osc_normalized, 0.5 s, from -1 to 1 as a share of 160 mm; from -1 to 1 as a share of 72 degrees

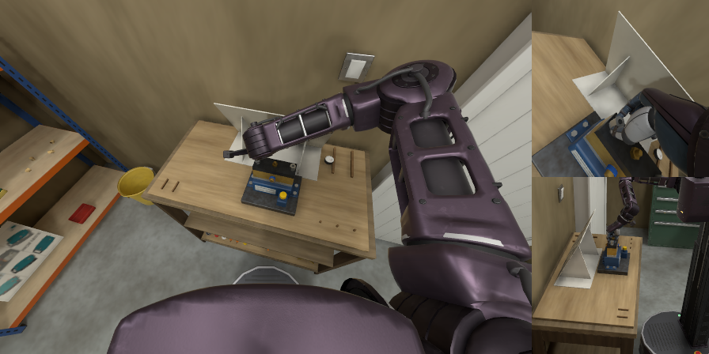R 485 26 196, -1 0 -100, 100 1 -1, 3, tips 12 31 104, 13 55 105, 6 37 53, -9 36 47, -18 35 43. Base. Head 0 57. Camera 120 -2 653, 54 0 -84, 0 -100 0

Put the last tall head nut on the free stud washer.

[0.005, 0.014, -0.002, -0.004, 0.000, -0.679, 1.00, -0.006, -0.025, 0.008, -0.008, 0.018, 0.008, 0.000, 0.000, 0.000, 0.000, 0.000, 0.000, 0.000, 0.000, 0.000, 0.000, 0.000, 0.000, 0.000, 0.000]
